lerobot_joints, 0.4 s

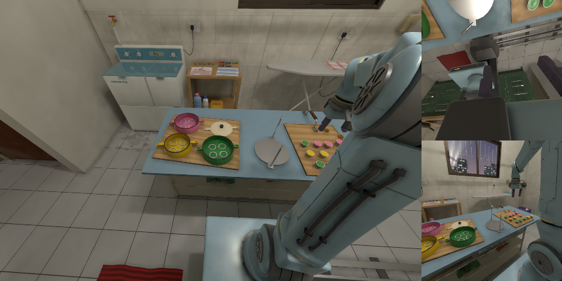R joints 8 9 -25 102 -20 83 -57, 415 -206 328, 0 0 -100, -2 -100 0, 72. Torso joints 468. Base. Camera 19 188 674, 67 3 -74, 4 -100 0
{"j1.pos": 8.0, "j2.pos": 8.5, "j3.pos": -25.1, "j4.pos": 102.4, "j5.pos": -20.0, "j6.pos": 82.8, "j7.pos": -57.0, "grip.pos": 100, "t1.pos": 468.0, "forward.pos": 0.0, "left.pos": 0.0, "turn_left.pos": 0.0}

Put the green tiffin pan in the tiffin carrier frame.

{"j1.pos": 1.1, "j2.pos": 10.4, "j3.pos": -22.8, "j4.pos": 106.2, "j5.pos": -15.0, "j6.pos": 75.9, "j7.pos": -33.6, "grip.pos": 100, "t1.pos": 468.0, "forward.pos": 0.0, "left.pos": 0.1, "turn_left.pos": 0.0}
